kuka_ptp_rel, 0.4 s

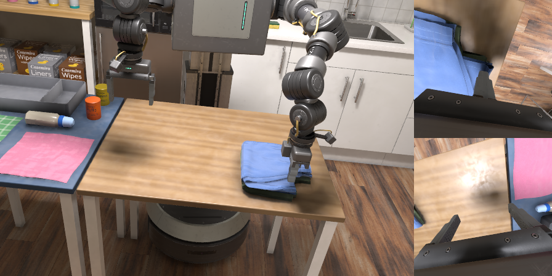R joints 118 42 -119 120 -72 13 -8, 462 -301 212, 0 0 -100, -15 -99 0, 109. L joints 94 4 -128 50 -61 27 43, 663 168 79, 0 0 -100, 99 -15 0, 0. Torso joints 750. Base. Camera 1491 -213 723, -84 12 -53, 9 99 9

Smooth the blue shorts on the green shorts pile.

R: PTP_REL {A1 -0.03, A2 -0.02, A3 -0.01, A4 -0.09, A5 0.01, A6 0.01, A7 -0.07}
L: PTP_REL {A1 -2.81, A2 -2.58, A3 -2.52, A4 -6.61, A5 1.33, A6 2.65, A7 -2.01}
